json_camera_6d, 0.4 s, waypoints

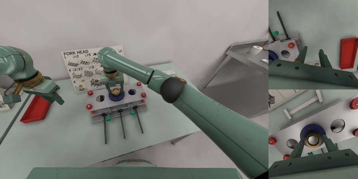R -110 4 532, 0 66 75, 100 -6 5, 65. L -362 54 414, 0 66 75, -99 -11 10, 40. Base. Head 0 49. Camera 552, 0 -66 -75
{"right": {"position": [-0.110, 0.004, 0.532], "rotation": [-0.080, -0.750, 0.656, 0.997, -0.061, 0.052], "gripper": 0.065}, "left": {"position": [-0.362, 0.054, 0.414], "rotation": [-0.151, 0.739, -0.657, -0.988, -0.115, 0.098], "gripper": 0.040}, "base": [0.000, 0.000, 0.000], "head": [0.003, 0.851]}

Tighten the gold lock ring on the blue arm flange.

{"right": {"position": [-0.109, 0.005, 0.533], "rotation": [-0.835, -0.412, 0.364, 0.550, -0.631, 0.548], "gripper": 0.065}, "left": {"position": [-0.362, 0.054, 0.414], "rotation": [-0.151, 0.739, -0.657, -0.988, -0.115, 0.098], "gripper": 0.040}, "base": [0.000, 0.000, 0.000], "head": [0.003, 0.851]}
